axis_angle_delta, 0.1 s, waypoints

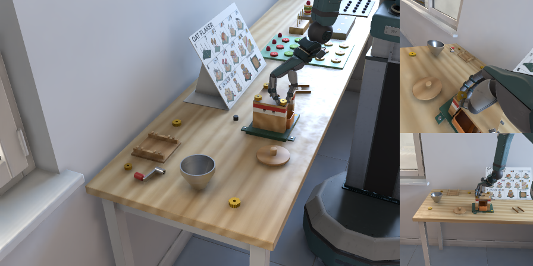R 446 -283 132, 31 16 -94, 42 -91 -1, 12, tips 10 32 123, 23 61 126, 3 56 123. Base. Camera 1675 145 849, -72 -43 -54, -49 87 -5

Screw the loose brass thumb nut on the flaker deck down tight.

position: 0.0 0.0 0.0; rotation: 0.33 -0.27 -0.91 1.0; gripper: 0.1; thumb: -0.1 0.0 0.0; index: 0.0 0.0 0.0; middle: 0.0 0.1 0.0
base: 0.0 0.0 0.0
